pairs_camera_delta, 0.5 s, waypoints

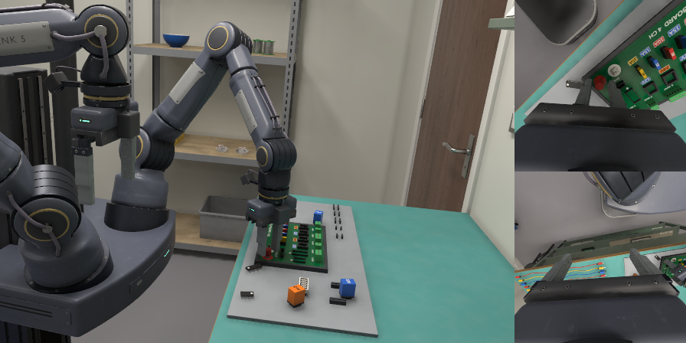R -227 18 701, -7 95 30, 22 -28 93, 110. L 26 176 1058, -7 95 30, 79 -14 60, 30. Base. Camera 526, 7 -95 -30

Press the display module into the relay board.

R: position x=+0 y=+0 z=+0 rotation rx=-0.1 ry=+0.0 rz=-0.1 | L: position x=+27 y=-8 z=-48 rotation rx=-1.1 ry=+15.2 rz=+4.9 | base forward=+0 left=+0 turn_left=+0.0
